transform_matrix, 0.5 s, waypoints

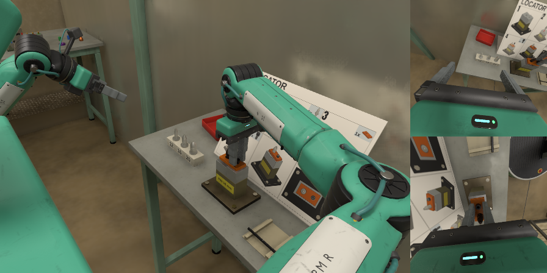R 589 141 981, 0 0 -100, -100 0 0, 19. L 417 467 1101, 78 1 -62, 3 -100 2, 110. Base. Camera 125 -300 1442, 54 66 -53, 78 -63 0
right matrix: -0.004 -1.000 0.000 0.589 -1.000 0.004 -0.004 0.141 0.004 0.000 -1.000 0.981; gripper: 0.019
left matrix: 0.620 0.028 0.784 0.417 0.034 -0.999 0.009 0.467 0.784 0.021 -0.621 1.101; gripper: 0.110
base: 0.000 0.000 0.000

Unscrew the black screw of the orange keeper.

right matrix: -0.004 -1.000 -0.001 0.589 -1.000 0.004 -0.005 0.141 0.005 0.001 -1.000 0.980; gripper: 0.000
left matrix: 0.620 0.028 0.784 0.417 0.033 -0.999 0.010 0.468 0.784 0.019 -0.620 1.101
